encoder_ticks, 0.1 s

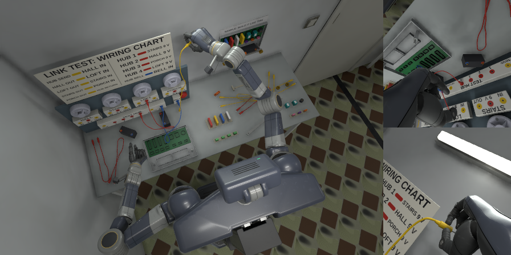R joints 14 96 -41 61 57 -53 7, 705 -18 626, 60 37 -71, 60 37 71, 0, tips 18 34 106, 19 55 108, 7 45 62, -10 43 56, -22 42 50. L joints 98 98 -121 115 52 -4 -128, 470 391 241, 100 -3 0, 1 26 97, 17, tips 15 -25 124, 15 -70 125, 6 -44 74, -9 -40 66, -22 -39 60. Torso joints 691. Base. Camera 11 177 1474, 35 -9 -93, -32 -95 -3
2210,3141,1579,2736,2698,1443,2128,0,18,34,106,19,55,108,7,45,62,-10,43,56,-22,42,50,3164,3164,666,3351,2639,1997,593,17,15,-25,124,15,-70,125,6,-44,74,-9,-40,66,-22,-39,60,691,0,0,2048

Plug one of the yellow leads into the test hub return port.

2209,3174,1580,2706,2721,1437,2116,1,19,46,101,22,41,97,7,45,62,-11,43,55,-21,41,51,3164,3166,666,3352,2640,1997,594,17,15,-25,124,15,-70,126,6,-44,73,-9,-41,66,-22,-39,60,691,0,0,2048
